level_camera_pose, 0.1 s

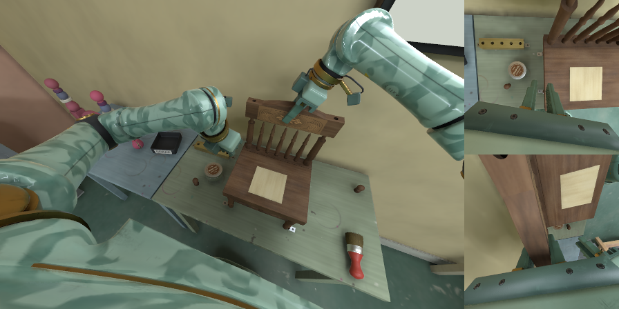R 167 290 377, -32 94 15, -36 3 -93, 26. L -14 379 314, 20 94 28, 82 0 -57, 19. Base. Head 21 52. Camera 649, 0 79 62, 100 0 0
R542573344468594515464503407026 L496595329520594528582500443019 B500500500 E500500

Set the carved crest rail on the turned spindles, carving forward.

R542576344468594514464501407000
